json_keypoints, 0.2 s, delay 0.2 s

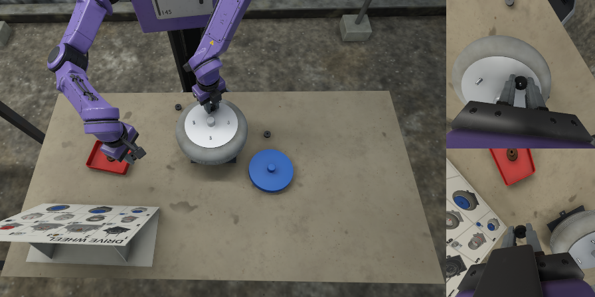R 608 -198 198, 0 1 -100, -86 51 0, 24. L 440 57 165, 0 0 -100, -49 87 0, 24. Base. Camera 967 68 957, -42 1 -91, 10 99 -3
{"right": {"points": [607.4, -198.4, 318.4, 626.7, -209.0, 198.4, 588.9, -186.6, 198.4]}, "left": {"points": [439.5, 56.4, 285.3, 429.4, 76.2, 165.3, 450.7, 37.8, 165.2]}, "base": [0.0, 0.0, 0.000]}

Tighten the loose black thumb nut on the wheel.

{"right": {"points": [607.3, -198.0, 318.5, 622.2, -206.0, 198.5, 593.2, -188.9, 198.5]}, "left": {"points": [439.8, 57.8, 285.0, 445.1, 66.0, 165.0, 434.5, 49.1, 165.1]}, "base": [-0.1, 0.0, 0.000]}
